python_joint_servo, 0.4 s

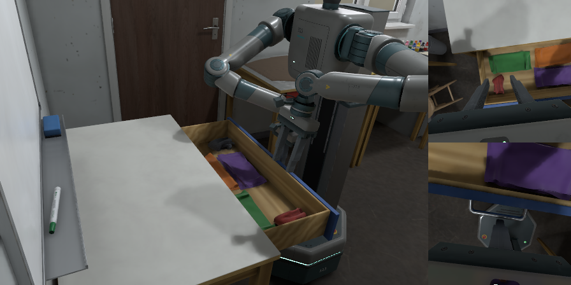R joints 69 -9 -121 118 -123 77 136, 244 100 696, 0 0 -100, 0 -100 0, 0. L joints 94 73 -102 133 76 -78 62, 470 368 916, 18 0 -98, 0 -100 0, 60. Torso joints 699. Base. Camera 1068 1043 1469, -40 -77 -49, -90 44 5
right.servo_j([1.205, -0.150, -2.118, 2.059, -2.138, 1.343, 2.377])
right.gripper.move(0.000)
left.servo_j([1.635, 1.273, -1.782, 2.318, 1.322, -1.359, 1.077])
left.gripper.move(0.060)
torso.move(0.699)
base.move(0.000, 0.000, 0.000)

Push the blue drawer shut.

right.servo_j([1.222, -0.127, -2.107, 2.034, -2.120, 1.321, 2.328])
